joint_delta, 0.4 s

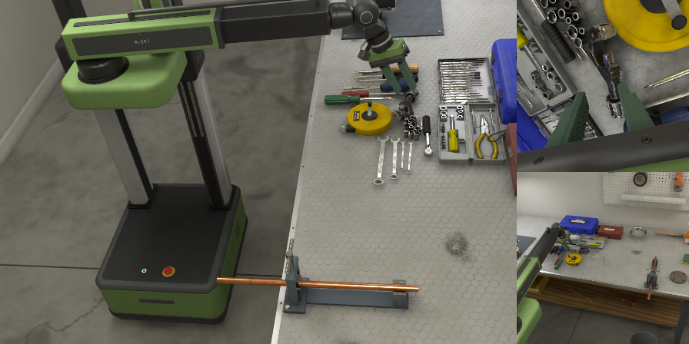R joints -95 281 -9 -66 -63, 15 905 75, 11 42 -90, -32 -84 -43, 40. Torso joints 688. Camera 1557 883 1186, -71 -22 -67, -16 98 -15

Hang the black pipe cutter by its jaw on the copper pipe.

R500500502498499500 T493
